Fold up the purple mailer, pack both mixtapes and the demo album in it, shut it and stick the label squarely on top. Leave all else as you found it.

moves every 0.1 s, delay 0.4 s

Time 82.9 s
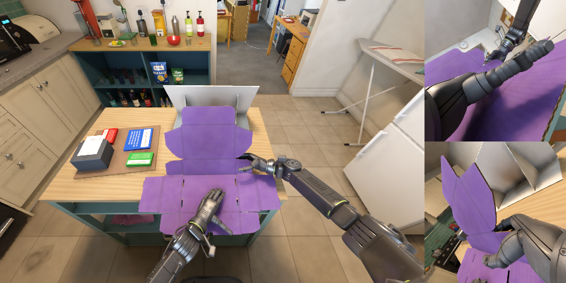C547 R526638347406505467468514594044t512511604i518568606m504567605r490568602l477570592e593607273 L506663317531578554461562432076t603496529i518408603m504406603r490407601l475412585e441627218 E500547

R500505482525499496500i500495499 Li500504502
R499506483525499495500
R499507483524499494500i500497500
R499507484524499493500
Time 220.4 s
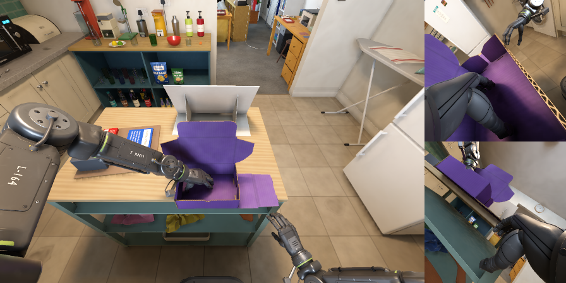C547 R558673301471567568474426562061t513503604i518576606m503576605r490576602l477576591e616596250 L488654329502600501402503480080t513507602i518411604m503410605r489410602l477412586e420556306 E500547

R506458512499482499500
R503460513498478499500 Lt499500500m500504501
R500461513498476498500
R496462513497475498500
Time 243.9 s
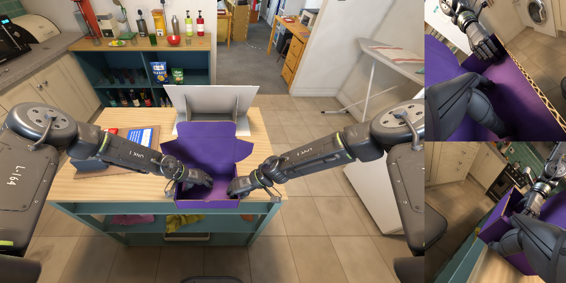C547 R525653320497600500400497499004t514536604i518552604m504553603r490553602l477555592e590551303 L488654329503600501402503480080t513507603i518411604m504411606r489410602l477412586e419555305 E500547

hold
Rt505536475
hold
Lm500493499
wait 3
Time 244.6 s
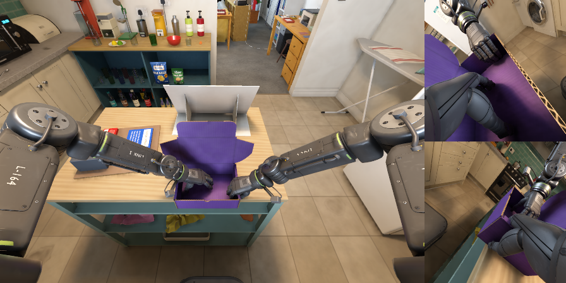C547 R525653320497600500400497499004t514536604i518552604m504553603r490553602l477554592e590551303 L488654329503600501402503480080t513507603i518411604m503411606r489410602l477412586e419555305 E500547

hold
Lm500498500
Lm500499501
Lm500500501
Rr500495498 Lm500501501
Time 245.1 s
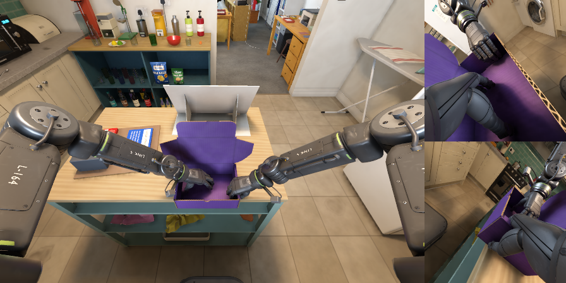C547 R525653320497600500400497499004t514536604i518552604m504553603r490553602l477555592e590551303 L488654329502600500402502480080t513507603i518411604m503407605r489410602l477412586e420555305 E500547

hold
Lm500502501
Lm500503501
hold
Lm501504502
Rt504536475
Lm501505502
hold
Lm500506502
hold
Lm500507502
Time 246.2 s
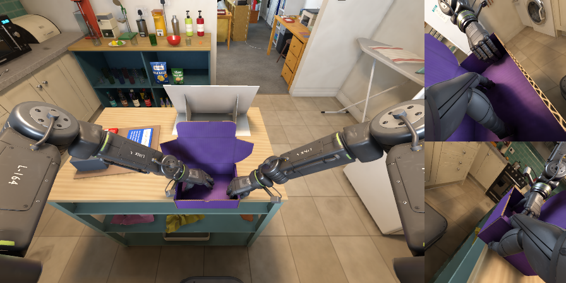C547 R525653320497600500400497499004t513536604i518552604m504553603r489553601l477555592e590551303 L488654329502600501402502480080t513508603i518411604m503407605r489410602l477412586e420555305 E500547

Lm500508502
hold
Rt505535476 Lm501509502
hold
Lm501509502
Lm500510502
Rt504535476
Lm500511503
hold
Lt500498501
Lt500499500m501511502
Lm501512502
Rm500495497
hold
Lm501512502
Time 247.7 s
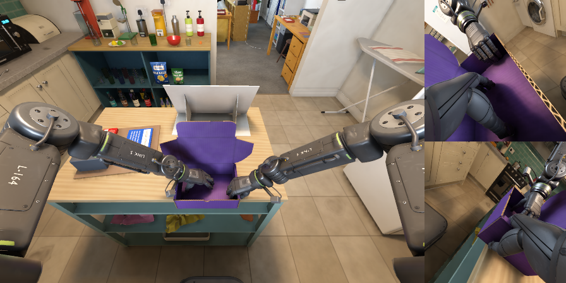C547 R525653320497600500400497499004t513536604i518552604m504553603r489553601l477555592e590551303 L488654329502600501402502480080t513508603i518411604m503409605r489410602l477412586e420555305 E500547

Rr501494498 Lm501513502
hold
Lt499498500
hold
Lm501514502
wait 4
Lm501515503
hold
Lt500499501
R499500500 Lm500515502
hold
Lt500499500
hold
hold
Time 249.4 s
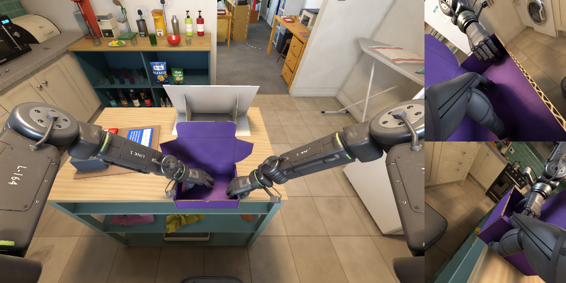C547 R525653320497600500400497499004t513536604i518552604m503553603r490553601l477555592e589551303 L488654329503600501402503480080t513507602i518411604m503410605r489410602l477412586e420555305 E500547

hold
hold
hold
Lt501499500m501515501
hold
hold
Lm501515502
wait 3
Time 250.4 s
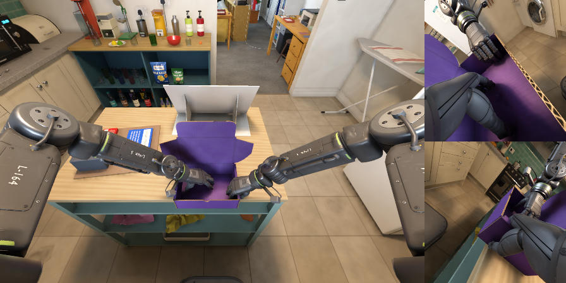C547 R525653320497600500400497499004t513536603i518552604m503553603r490553601l477555592e589551303 L488654329502600501402502480080t513507602i518411604m503411605r489410602l477412586e420555305 E500547

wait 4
L497504498m501514503
Rt502529483i499490497m501497499 L497501498
Rt500523488i499494498m501499500r500495498l500501500 L497495498
Rt499518491i500496499m501500500r500496498 L498487498t500503501
Rt499515493i500497499m500501500 L501473499499500501500t499504501
Rt499513494i500497499m500501500r500497498 L506459501499500498500m500499500
R500499498t499510496i500497499r500498499 L517450504497499493500m499489498
Rt499509497 L528450507496499487500m499487498
Rt499508497i500497499r500499500 L537459508496499486500m499490498
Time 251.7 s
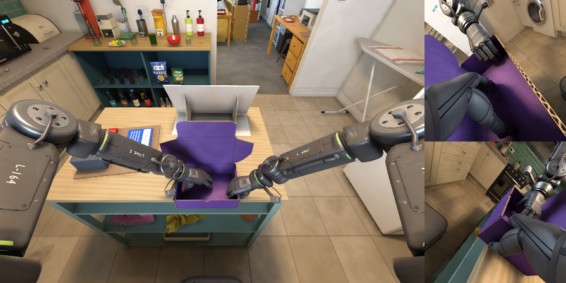C547 R525653320497600500400497499005t513536604i517553604m504554603r490553601l477555592e590551303 L488653328501600500402501480078t513507603i518411604m504421608r489410602l477412586e420553305 E500547

Rt499509497i500498500m499501501l500499500 L540472508497499487500
L541488505
L538499502
Ri500497499 L528504500
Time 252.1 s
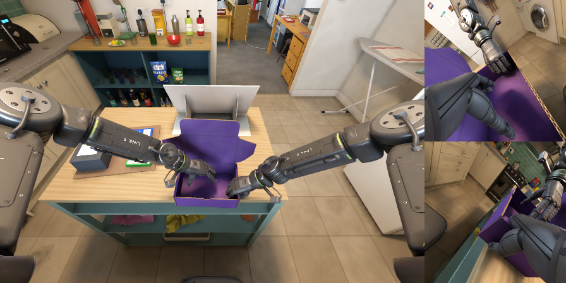C547 R525653319496600500400496499006t512536604i517554604m504555603r489553601l477555592e590551302 L492639329508600498402507479080t513510603i518411604m504415606r489410602l477412586e418545304 E500547

Ri500496499m500499500l500499500 L517503499
hold
hold
Rt500508497
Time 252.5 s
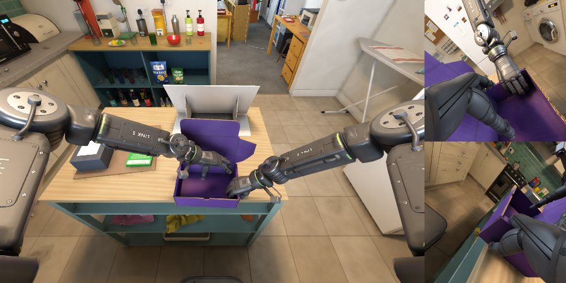C547 R525653319496600500400496499007t512536604i517555605m503556604r489554601l477555592e590551302 L505632332518598495404517478080t512510603i518411604m503410606r489410602l477412586e422548305 E500547

hold
hold
hold
hold
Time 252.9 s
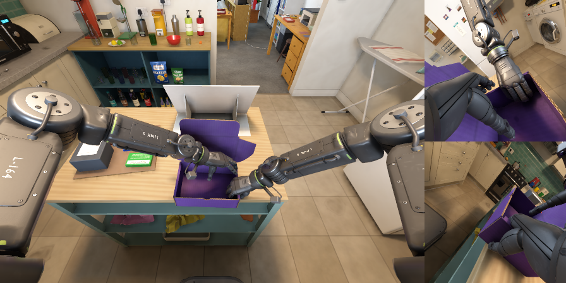C547 R525653319496600500400496499006t512536604i517554605m503556604r489554601l477554592e590551302 L510633332519598495404517478080t512510603i518411604m503410605r489410602l477412586e426549307 E500547

hold
R500499498 L499499499
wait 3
L499502499500501500500
L499506500500502500500
R499500499 L499510501500504500500
L499513501500504500500e498524499
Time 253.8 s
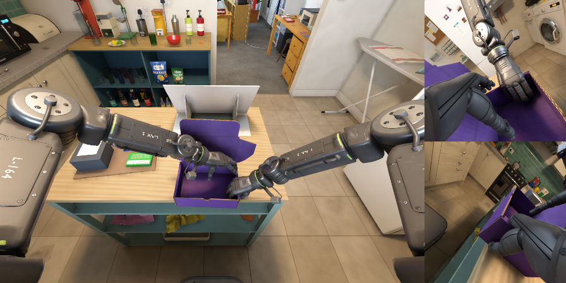C547 R525653319496600500400496499006t513536604i517554605m503555604r489554601l477554592e590551302 L510633332519598495404517478080t512510603i518411604m503410605r489410602l477412586e425549307 E500547

L499514500e498525499
L499513500500502500500e500520499
L499512500
L500510499
